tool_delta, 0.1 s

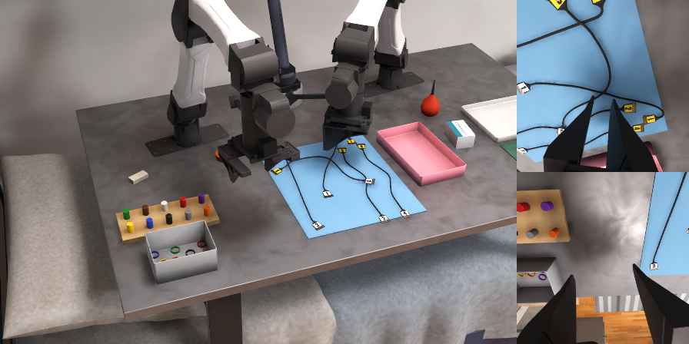R -24 800 1098, 3 100 -7, 88 0 47, 75. L 151 872 1304, 0 100 -4, 29 4 96, 23. Camera 919, 0 59 81, 100 1 0

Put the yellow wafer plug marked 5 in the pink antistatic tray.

L500500501500500500500
